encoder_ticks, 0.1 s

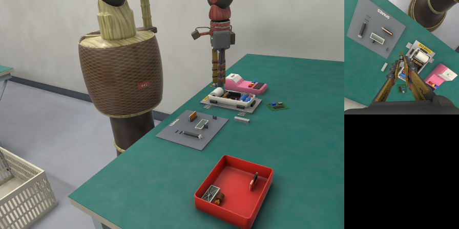R joints -14 8 54 81 -1 36 -41, 544 128 123, -1 -1 -100, -82 57 0, 14. Torso joints 294. Base. Camera 1178 -499 482, -74 48 -48, 58 81 -9
1888,2141,2666,2974,2042,2463,1583,14,294,0,0,2048

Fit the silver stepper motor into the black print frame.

1858,2161,2660,2959,2047,2465,1416,11,294,0,0,2048
